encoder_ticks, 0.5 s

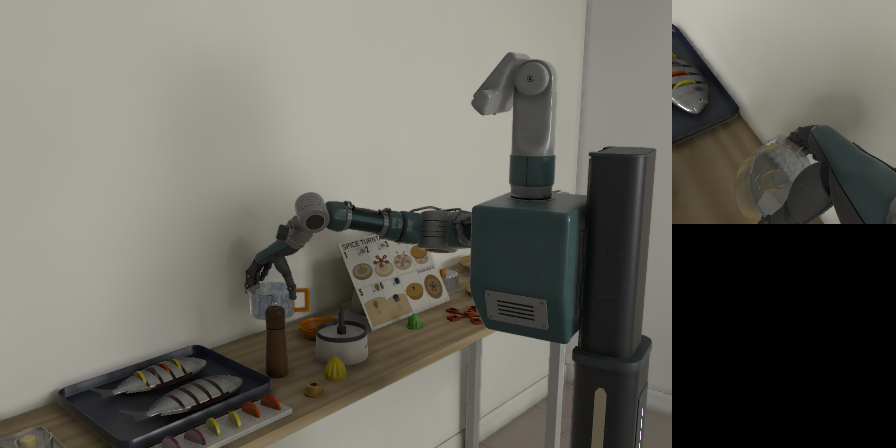R joints 74 25 -67 85 47 -77 46, 664 -15 135, 0 0 -100, 99 17 0, 96, tips 15 -10 123, 21 106 123, 4 105 125, -12 103 122, -28 100 105. Torso joints 585. Base. Camera -310 1103 608, 56 -80 -21, -82 -57 -2
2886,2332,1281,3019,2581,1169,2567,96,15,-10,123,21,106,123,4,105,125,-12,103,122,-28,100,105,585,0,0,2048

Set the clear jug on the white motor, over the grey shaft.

2887,2402,1323,3078,2747,1224,2299,86,15,3,125,21,101,124,4,97,126,-12,103,122,-28,102,103,585,0,0,2048
